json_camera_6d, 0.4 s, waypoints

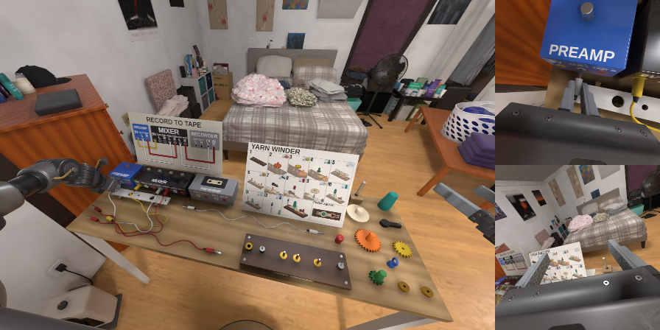R 472 57 373, -11 -60 79, 98 7 19, 110. L -626 102 812, -14 30 94, 94 34 3, 13. Base. Camera 1438, 0 -75 -66
{"right": {"position": [0.472, 0.057, 0.373], "rotation": [0.169, -0.797, -0.580, 0.979, 0.068, 0.192], "gripper": 0.110}, "left": {"position": [-0.626, 0.102, 0.812], "rotation": [0.316, -0.889, 0.331, 0.939, 0.344, 0.029], "gripper": 0.013}, "base": [0.000, 0.000, 0.000]}

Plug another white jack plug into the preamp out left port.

{"right": {"position": [0.472, 0.057, 0.374], "rotation": [0.169, -0.796, -0.581, 0.979, 0.068, 0.192], "gripper": 0.110}, "left": {"position": [-0.623, 0.095, 0.822], "rotation": [0.315, -0.890, 0.328, 0.939, 0.343, 0.029], "gripper": 0.000}, "base": [0.000, 0.000, 0.000]}
